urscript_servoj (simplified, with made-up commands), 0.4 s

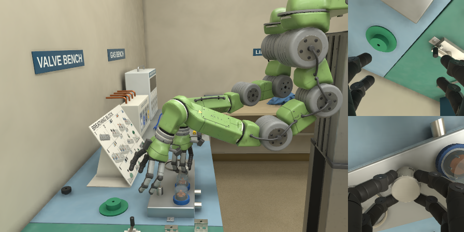R joints -37 0 72 20 37 -113 -5, 463 91 930, 0 0 -100, 19 98 0, 21, tips 19 -18 145, 18 19 145, -18 18 145, -18 -18 145. L joints 15 -24 65 72 31 -100 -35, 554 326 1001, 48 13 -87, -58 79 -20, 96, tips 18 56 147, 18 -56 147, -18 -56 146, -18 56 146. Torso joints 806. Base. Camera 269 1069 1407, 22 -94 -25, -98 -21 -3
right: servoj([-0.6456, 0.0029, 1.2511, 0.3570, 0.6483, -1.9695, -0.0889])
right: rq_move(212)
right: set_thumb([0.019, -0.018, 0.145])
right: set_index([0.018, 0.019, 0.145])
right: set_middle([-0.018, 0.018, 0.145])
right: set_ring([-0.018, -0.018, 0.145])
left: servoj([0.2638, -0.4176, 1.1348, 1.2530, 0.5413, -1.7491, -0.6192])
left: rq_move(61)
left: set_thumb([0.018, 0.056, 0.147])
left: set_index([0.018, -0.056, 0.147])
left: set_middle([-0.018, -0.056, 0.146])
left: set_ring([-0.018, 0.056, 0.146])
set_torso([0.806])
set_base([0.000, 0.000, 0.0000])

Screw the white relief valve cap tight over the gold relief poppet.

right: servoj([-0.6446, 0.0103, 1.3327, 0.2180, 0.6132, -1.8984, 0.7193])
right: rq_move(243)
right: set_thumb([0.018, -0.006, 0.140])
right: set_index([0.018, -0.001, 0.138])
right: set_middle([-0.018, -0.001, 0.138])
right: set_ring([-0.018, 0.001, 0.138])
left: set_thumb([0.018, 0.055, 0.146])
